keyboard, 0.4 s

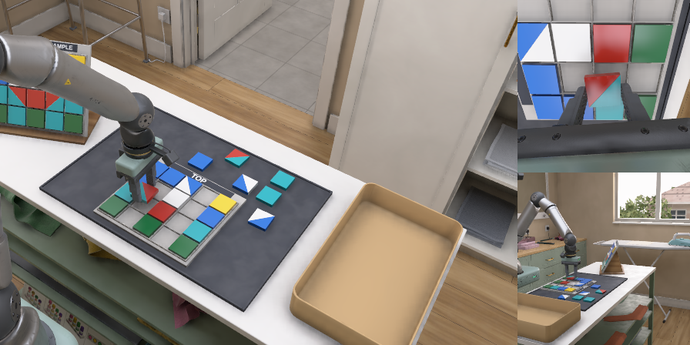R -202 905 847, 0 100 0, -45 0 -89, 45. Base. Camera 1818, 5 70 71, 100 -7 0

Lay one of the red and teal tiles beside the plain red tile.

> d1 f4 s11 e5 x6
